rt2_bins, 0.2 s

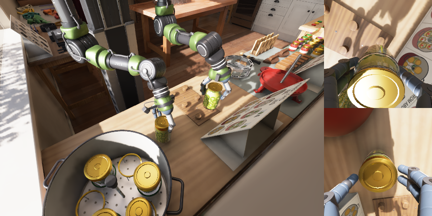R 476 -90 131, -1 -1 -100, -100 9 1, 78, tips 0 -48 146, 12 47 146, -12 46 147. L 511 189 157, 0 0 -100, 93 36 0, 70, tips 0 43 145, 12 -43 146, -12 -44 147. Base. Camera 787 -332 641, -54 41 -73, 62 79 -2

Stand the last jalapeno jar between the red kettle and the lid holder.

0 128 128 129 129 128 155 98 128 128 128 128 128 128 128 128 128 128 128 128 128 128 128 144 128 128 128 128 128 128 128 128 128 128 128 128
